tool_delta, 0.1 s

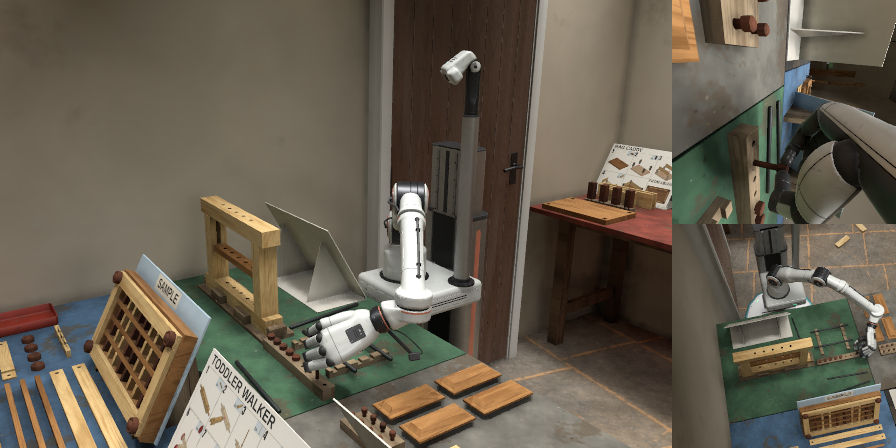R -59 760 1368, -61 58 55, -67 0 -74, 0, tips 25 50 154, 26 80 156, 9 62 96, -14 58 85, -30 58 77. Base. Camera 1595, 0 29 96, 100 0 0

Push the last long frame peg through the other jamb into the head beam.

R479499487500500500501t500506498i501494497m500500496r499501496l500501497 B500500500
